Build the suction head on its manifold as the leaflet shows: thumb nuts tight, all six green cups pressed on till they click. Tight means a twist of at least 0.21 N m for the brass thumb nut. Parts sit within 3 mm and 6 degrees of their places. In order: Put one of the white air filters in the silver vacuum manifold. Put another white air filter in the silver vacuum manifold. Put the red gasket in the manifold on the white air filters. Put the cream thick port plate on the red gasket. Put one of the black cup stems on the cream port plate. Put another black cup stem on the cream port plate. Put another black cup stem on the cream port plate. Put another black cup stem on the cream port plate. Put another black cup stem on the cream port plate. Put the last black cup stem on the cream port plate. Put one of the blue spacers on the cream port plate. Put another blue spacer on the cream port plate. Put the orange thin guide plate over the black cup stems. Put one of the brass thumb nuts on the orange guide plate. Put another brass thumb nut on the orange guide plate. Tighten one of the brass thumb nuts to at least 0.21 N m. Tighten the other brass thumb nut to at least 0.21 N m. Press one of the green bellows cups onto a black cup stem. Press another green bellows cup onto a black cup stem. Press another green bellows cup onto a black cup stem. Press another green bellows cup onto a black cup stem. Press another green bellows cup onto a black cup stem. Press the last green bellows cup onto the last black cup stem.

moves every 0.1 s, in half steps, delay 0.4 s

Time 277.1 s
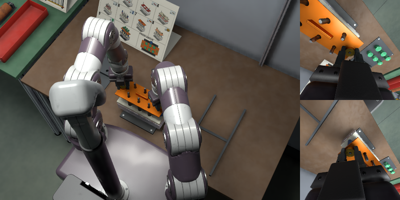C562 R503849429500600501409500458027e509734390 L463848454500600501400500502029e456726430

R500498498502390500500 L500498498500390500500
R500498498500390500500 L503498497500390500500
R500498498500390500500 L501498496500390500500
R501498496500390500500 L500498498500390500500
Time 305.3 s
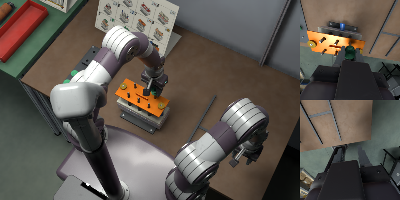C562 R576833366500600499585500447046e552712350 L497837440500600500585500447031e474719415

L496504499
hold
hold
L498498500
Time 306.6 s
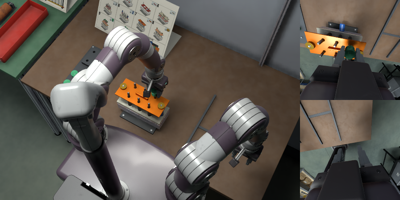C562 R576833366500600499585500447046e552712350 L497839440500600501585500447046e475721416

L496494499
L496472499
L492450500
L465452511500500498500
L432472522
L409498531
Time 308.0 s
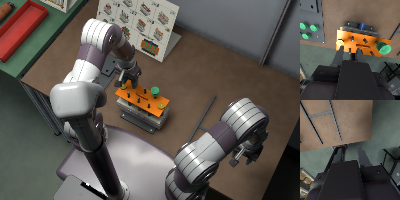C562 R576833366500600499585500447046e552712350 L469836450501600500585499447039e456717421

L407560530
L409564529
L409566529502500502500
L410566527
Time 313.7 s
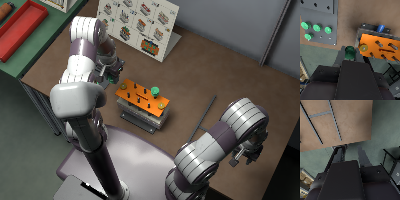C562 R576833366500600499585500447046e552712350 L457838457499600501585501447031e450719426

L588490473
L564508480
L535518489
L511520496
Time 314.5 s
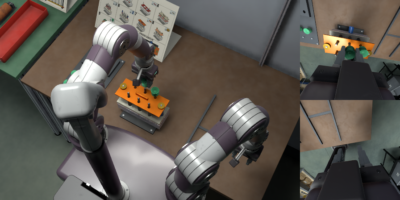C562 R576833366500600499585500447046e552712350 L488833448500600500585500447031e467717418

hold
hold
hold
hold
hold
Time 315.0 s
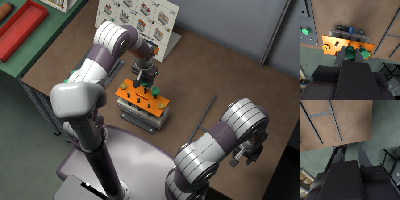C562 R576833366500600499585500447046e552712350 L488835448500600500585500447031e467718419

L496498499
hold
hold
hold
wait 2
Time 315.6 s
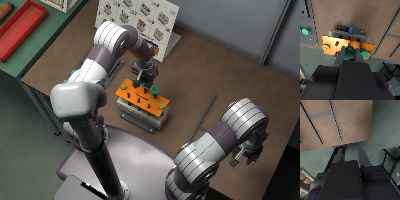C562 R576833366500600499585500447046e552712350 L488835449500600500585500447031e467718419

hold
L497500495
L494500492
L492502490
L494502490
L495504495
L497508497
L498510498
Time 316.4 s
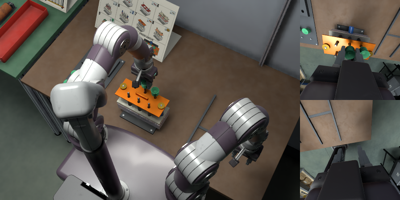C562 R576833366500600499585500447046e552712350 L487835448500600500585500447031e467718418

L500510500
L498510500
L498510498
L498510498
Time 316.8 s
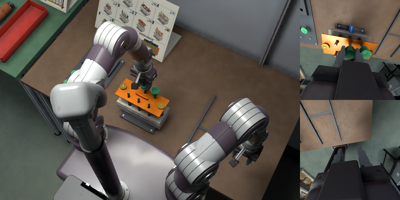C562 R576833366500600499585500447046e552712350 L487837447500600500585500447031e467719419

L498508498
hold
L498504498
hold
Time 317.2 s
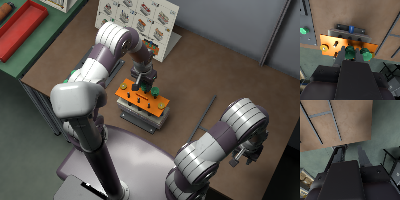C562 R576833366500600499585500447046e552712350 L487839447500600500585500447031e468721420

L498498500500500500500
hold
hold
hold
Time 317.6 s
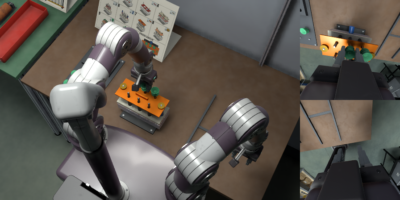C562 R576833366500600499585500447046e552712350 L487839447500600501585500447031e468721420

hold
L498500498500500500515
L498500500500500500508
hold
hold
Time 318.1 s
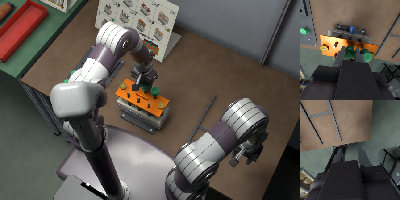C562 R576833366500600499585500447046e552712350 L487839447500600501585500447031e468721420

L498498498
hold
L498486498
L498460498
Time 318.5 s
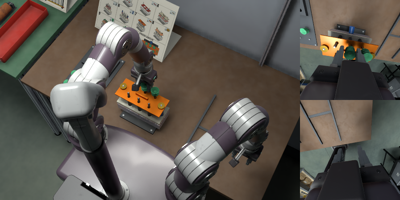C562 R576833366500600499585500447046e552712350 L487839447500600501585501447039e468721420

L483448502
L450460513
L423486526
L405514532
L398534535
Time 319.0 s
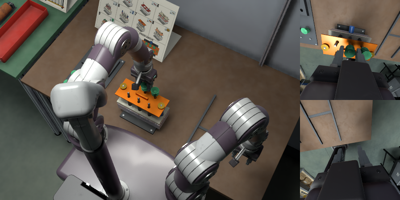C562 R576833366500600499585500447046e552712350 L487834447500600501585500447039e465716417

L398546535
L400550533
L401552531
L403552531
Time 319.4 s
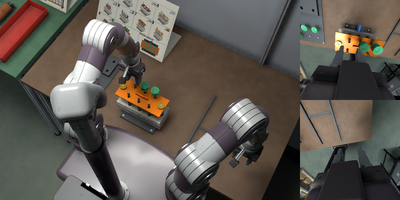C562 R576833366500600499585500447046e552712350 L470833453500600500585500447039e455717422

L403554531
L403554531
L401554531
L403554531
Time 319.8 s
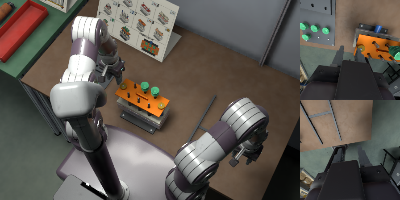C562 R576833366500600499585500447046e552712350 L449844460501600500585499447039e444725432

L403554531
L403554531
L403554531500500500500
L405552530
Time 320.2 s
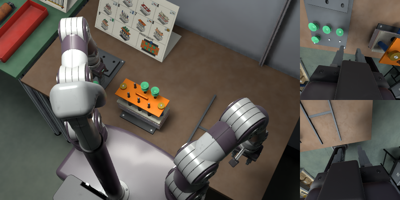C562 R576833366500600499585500447046e552712350 L429855467501600500585499447039e430737440

L409550529502500502500
L421544525
L440534519
L462522512
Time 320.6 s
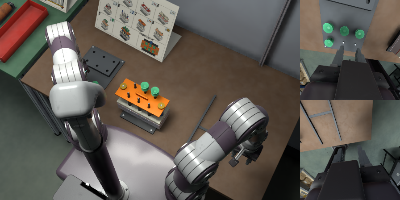C562 R576833366500600499585500447046e552712350 L411866474501600499585499447039e419747443

L483508502
L496500499
hold
hold
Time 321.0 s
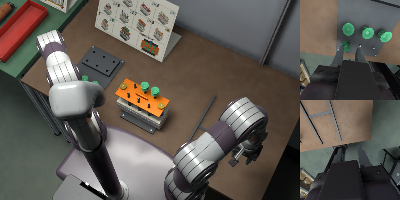C562 R575833366500600499585500447046e552712350 L394875480501600499585499447039e409760445

hold
hold
hold
hold
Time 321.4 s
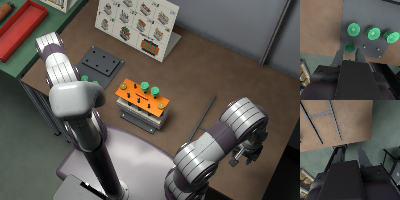C562 R576833366500600499585500447046e552712350 L392876480500600500585500447039e408762445

L503496497
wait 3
L498506498500500500506
L499514496
L499524496
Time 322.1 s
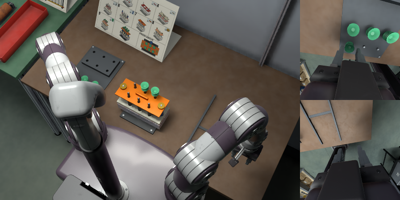C562 R576833366500600499585500447046e552712350 L393876480500600500585500447039e408762445

L501532496
L500530498
L500520498
L500508498502500500500
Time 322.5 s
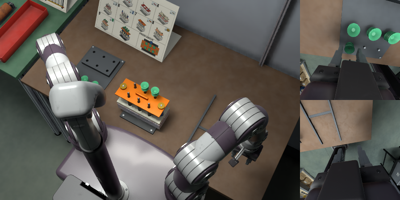C562 R576833366500600499585500447046e552712350 L392879480500600500585500447045e408763445

hold
hold
hold
L500498498500500500460
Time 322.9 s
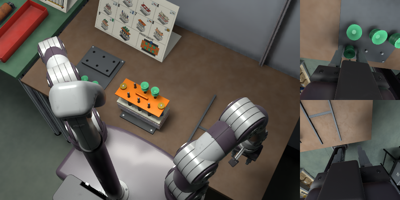C562 R576833366500600499585500447046e552712350 L392884480500600499585500447045e408769446

L500498498500500500460
L500498498500500500464
hold
hold
hold
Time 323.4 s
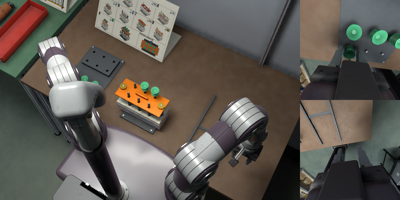C562 R576833366500600499585500447046e552712350 L392885480500600500585500447031e408769446

L501488496
L501474496
L514454493
L540438484
L568430478
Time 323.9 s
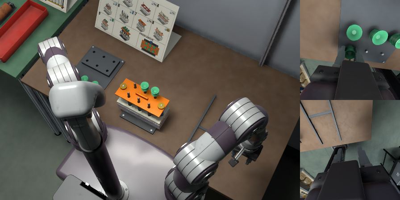C562 R576833366500600499585500447046e552712350 L392885480500600500585500447031e408769446

L586434472
L595438470
L595440470
L595440470
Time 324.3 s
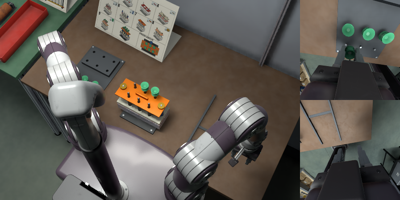C562 R575833366500600499585499447046e552712350 L400873478499600501585501447031e413756445

L595442468
L597442469
L597440469
L597440470
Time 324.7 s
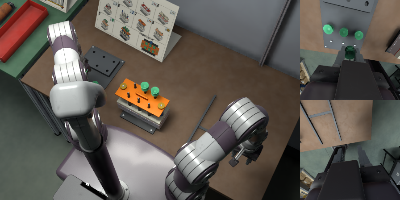C562 R576833366500600499585499447046e552712350 L417862473499600501585501447031e423744443

L595442470
L597442470
L597444469
L599446469
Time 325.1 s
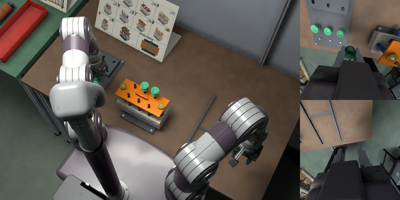C562 R576833366500600499585499447046e552712350 L438849467499600501585501447031e437731437

L599448469
L591462471
L575484478
L549504484
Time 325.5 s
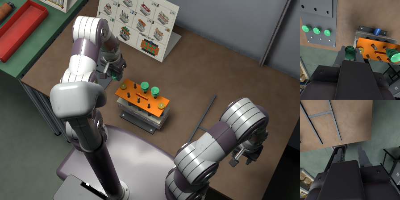C562 R576833366500600499585500447046e552712350 L461836460499600501585501447031e452719426

L520518492
L503518497
L498508500
hold
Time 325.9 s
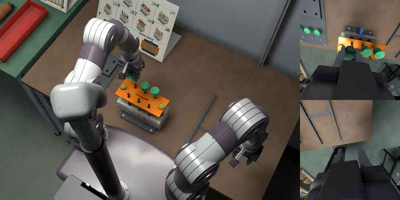C562 R576833366500600499585500447046e552712350 L476832455500600500585501447031e459717421

hold
hold
hold
hold
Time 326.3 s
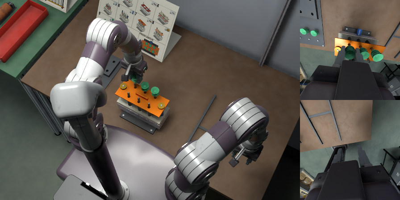C562 R576833366500600499585500447046e552712350 L477835455500600500585500447031e461719422

hold
L498500500
hold
hold
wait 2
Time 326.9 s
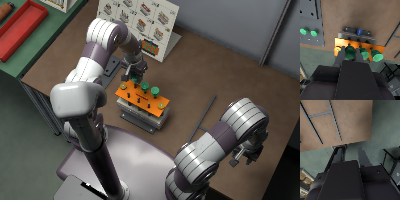C562 R576833366500600499585500447046e552712350 L477835455500600500585500447031e461719422

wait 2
L497498497
L494500492
L492500490
L490500490
L494504492
L497508495
L498510498
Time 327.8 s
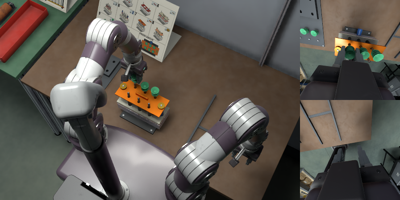C562 R576833366500600499585500447046e552712350 L477835455500600500585500447031e461719422

L498510500
L498510498
L498510498
L498510498
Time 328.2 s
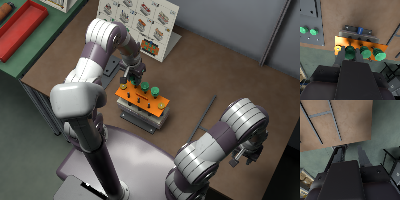C562 R576833366500600499585500447046e552712350 L476837453500600500585500447031e461720423

L498508498
hold
hold
L498500500
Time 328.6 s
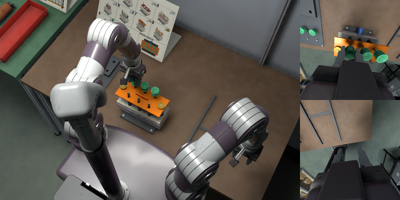C562 R576833366500600499585500447046e552712350 L476839454500600500585500447031e461721424

hold
hold
hold
L498498498
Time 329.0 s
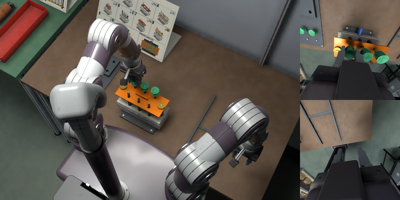C562 R576833366500600499585500447046e552712350 L476839454500600500585500447031e461721424

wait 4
L498498498500500500514
L498498500500500500508
hold
hold
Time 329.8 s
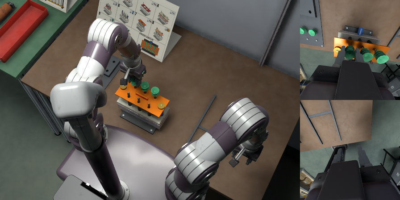C562 R576833366500600499585500447046e552712350 L476839454500600500585500447031e461721424

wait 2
L498496498
L498488498
L498476498
L498462498
L485460503
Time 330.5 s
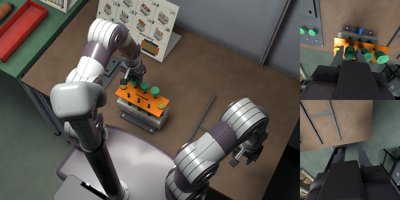C562 R576833366500600499585500447046e552712350 L476839454500600500585500447039e461721424

L459466517
L437488527
L425518534
L423544534
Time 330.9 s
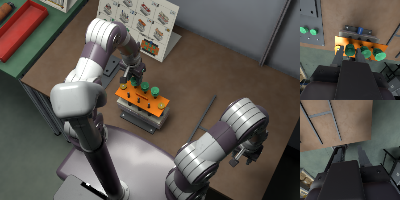C562 R576833366500600499585500447046e552712350 L476835453500600500585500447039e460718421

L427562531
L434570528502500502500
L437574527
L437574525
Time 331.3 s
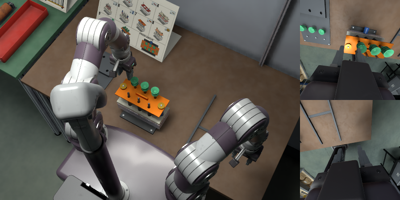C562 R576833366500600499585500447046e552712350 L462833460501600500585499447039e451719426

L435574524
L437574527
L437574527
L439572525
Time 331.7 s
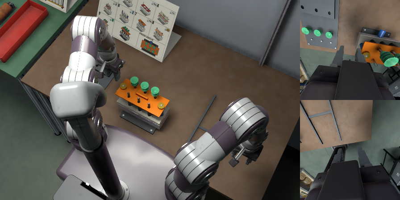C562 R576833366500600499585500447046e552712350 L450846466500600499585499447039e446728434

L443568524
L452556520
L464542514
L476526507
